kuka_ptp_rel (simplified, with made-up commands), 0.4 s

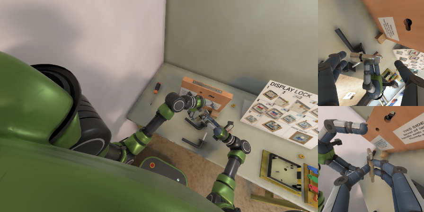R joints 12 -5 85 111 -104 40, 478 -65 135, 46 88 -12, 54 -39 -74, 3, tips 0 -9 144, 12 11 146, -12 11 146. L joints -21 -5 122 35 -54 154, 489 -40 164, 27 -44 -86, 62 -61 50, 111, tips 0 65 146, 12 -64 146, -12 -64 147. Torso joints 637. Base. Camera 91 29 825, 43 22 -88, 46 -89 0

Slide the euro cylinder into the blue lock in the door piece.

R: PTP_REL {A1 -0.08, A2 1.80, A3 2.11, A4 -15.73, A5 -3.28, A6 -28.22}
R: GRIP(0.0)
R: SET_thumb({thumb_x 0.0, thumb_y -1.0, thumb_z 1.1})
R: SET_middle({middle_x 0.0, middle_y -1.4, middle_z -0.6})
L: PTP_REL {A1 1.02, A2 -0.19, A3 3.07, A4 -0.13, A5 -2.88, A6 1.09}
L: GRIP(111.9)
